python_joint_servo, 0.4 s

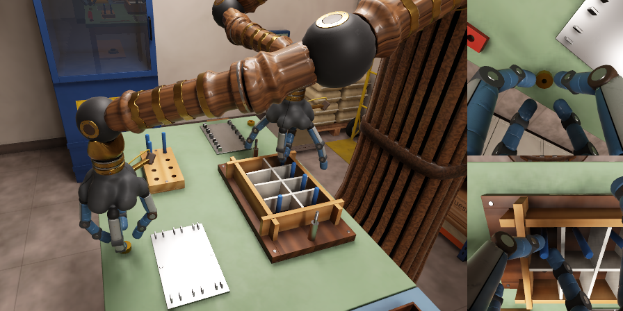R joints 36 58 -120 126 48 -89 55, 367 -17 945, 0 0 -100, 71 71 0, 9, tips 0 -14 179, 115 0 177, 0 14 179, -115 0 177. L joints 13 66 -93 41 76 -71 24, 842 126 906, -1 0 -100, -99 13 1, 41, tips 0 30 179, 31 0 179, 0 -31 179, -31 0 179. Torso joints 544. Base. Camera 829 722 1475, -32 -78 -53, -94 35 5
right.servo_j([0.623, 1.015, -2.086, 2.203, 0.831, -1.547, 0.955])
right.gripper.move(0.009)
right.move_thumb(0.000, -0.014, 0.179)
right.move_index(0.115, 0.000, 0.177)
right.move_middle(0.000, 0.014, 0.179)
right.move_ring(-0.115, 0.000, 0.177)
left.servo_j([0.221, 1.159, -1.623, 0.713, 1.328, -1.234, 0.417])
left.gripper.move(0.041)
left.move_thumb(0.000, 0.030, 0.179)
left.move_index(0.031, 0.000, 0.179)
left.move_middle(0.000, -0.031, 0.179)
left.move_ring(-0.031, 0.000, 0.179)
torso.move(0.544)
base.move(0.000, 0.000, 0.000)

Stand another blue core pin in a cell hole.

right.servo_j([0.623, 1.022, -2.070, 2.222, 0.846, -1.564, 0.960])
right.gripper.move(0.021)
right.move_thumb(0.000, -0.021, 0.178)
right.move_index(0.127, 0.000, 0.171)
right.move_middle(0.000, 0.021, 0.179)
right.move_ring(-0.126, 0.000, 0.171)
left.move_ring(-0.030, 0.000, 0.179)
